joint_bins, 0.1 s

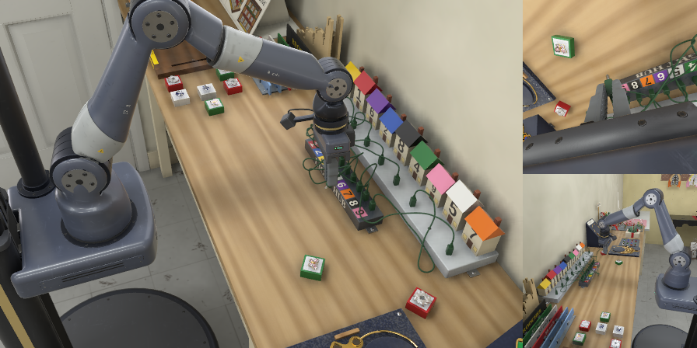R joints 12 36 77 -11 64 2, 540 -144 997, 1 -18 -98, 16 97 -18, 11. Torso joints 511. Base. Camera 117 -913 1848, 24 68 -70, 94 -33 0

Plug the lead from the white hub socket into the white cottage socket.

131 132 123 129 115 129 0 128 128 128 128
